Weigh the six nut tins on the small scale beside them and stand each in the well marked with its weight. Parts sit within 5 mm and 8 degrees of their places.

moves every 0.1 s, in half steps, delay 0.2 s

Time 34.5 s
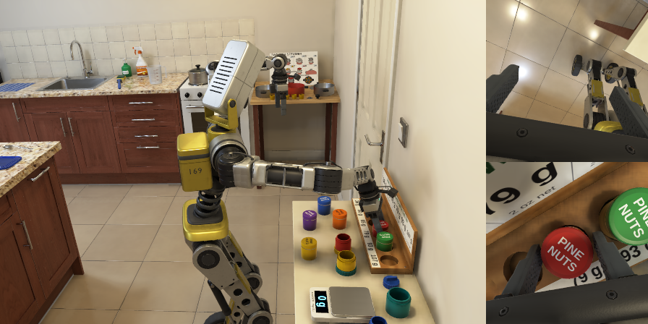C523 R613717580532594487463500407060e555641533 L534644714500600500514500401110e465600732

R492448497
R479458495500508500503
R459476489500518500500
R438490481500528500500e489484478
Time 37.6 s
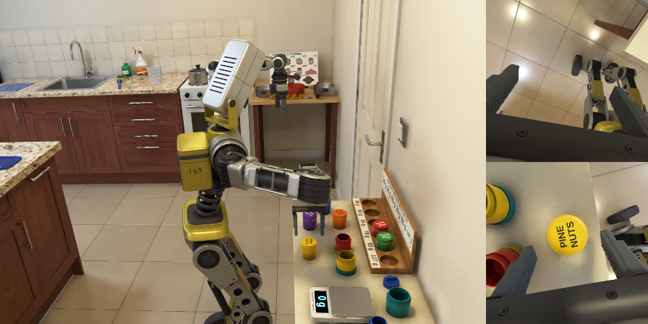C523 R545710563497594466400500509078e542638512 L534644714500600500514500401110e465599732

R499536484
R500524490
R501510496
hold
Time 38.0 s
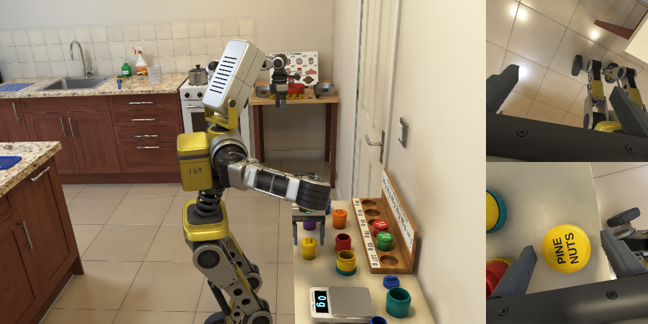C523 R545718559496594465400500509078e541641511 L534644714500600500514500401110e465599732

hold
R499500502502500501460
R500500500502500501460
R500500500500500500460
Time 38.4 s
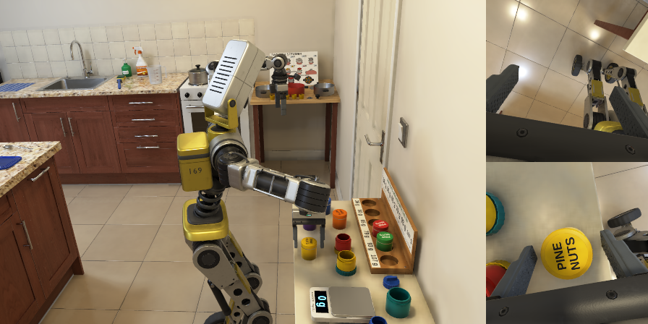C523 R545719559496594466400499509066e541642511 L534644714500600500514500401110e465599732

R500500500500500500490
R500500500500500500490
R500500500500500500490
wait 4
R503482492
R505466479
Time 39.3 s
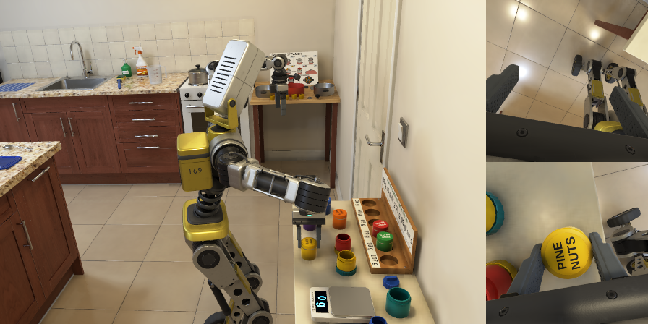C523 R545719559496594466400499509052e541642511 L534644714500600500514500401110e465599732

R515460450500496500500
R524464419498490499500
R530474401498484499500
R532484395498482499500
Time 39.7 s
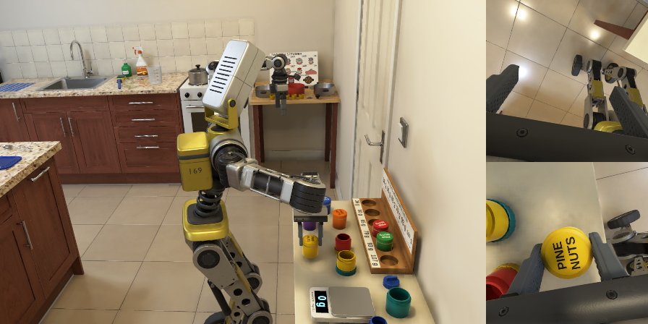C523 R547712551497594466400499506052e530638501 L534644714500600500514500401110e465599732

R534488395500480500500
R534490395500480500500
R533490394498480499500
R532490395497480500500
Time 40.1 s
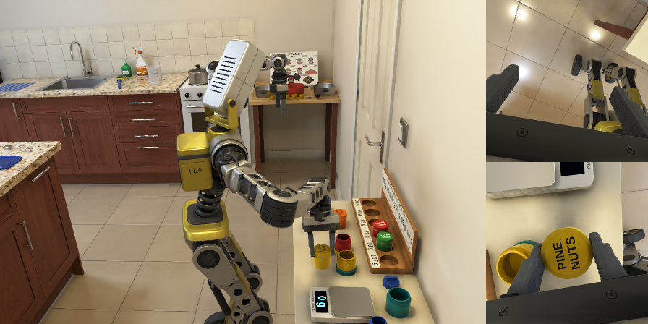C523 R554708528502594467400500493052e509640489 L534644714500600500514500401110e465599732

R531492400498482499500
R530496409498484499500
R521506434498490499500
R511514464500494500500
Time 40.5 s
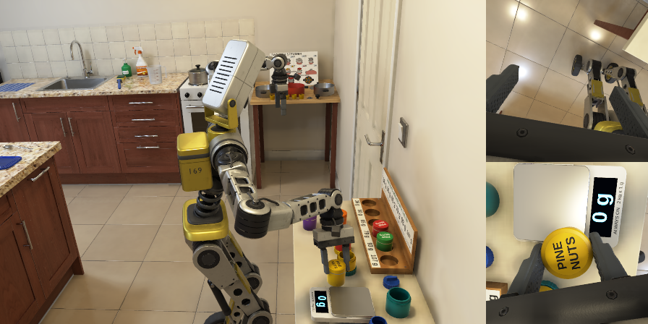C523 R561707506507594467402500479052e496643486 L534644714500600500514500401110e465599732

R503512485
R501504496
hold
hold
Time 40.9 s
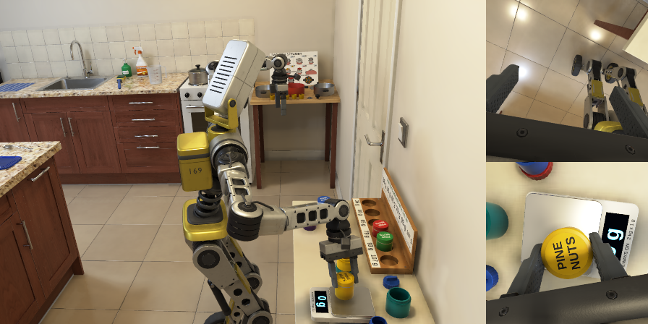C523 R563709498509594467403500475052e494643486 L534644714500600500514500401110e465599732

hold
R500506503
R502514501
R500516500
R498512499
R500506500
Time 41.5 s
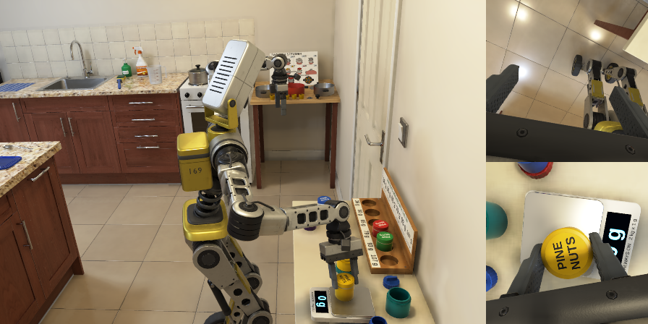C523 R563711498508594467403500475052e495643486 L534644714500600500514500401110e465599732

R500504500500500500515
hold
hold
hold
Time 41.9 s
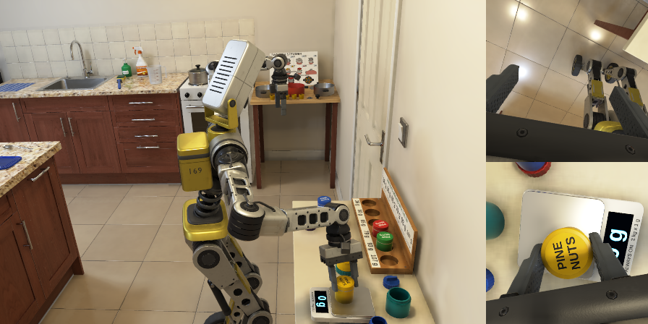C523 R563712499509594467403500475066e495643486 L534644714500600500514500401110e465599732

hold
hold
hold
hold
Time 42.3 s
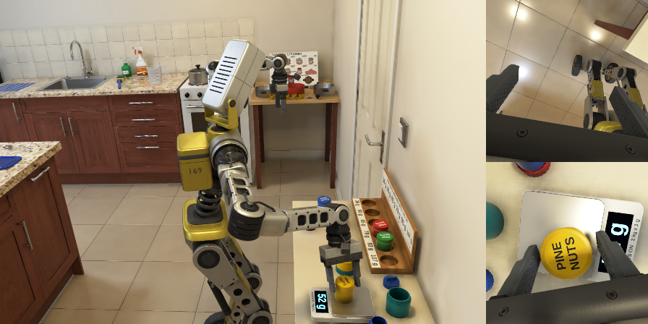C523 R563712498509594467403500475067e495643486 L534644714500600500514500401110e465599732

hold
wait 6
R500500500500500500460
R500500500500500500460
R500500500500500500460
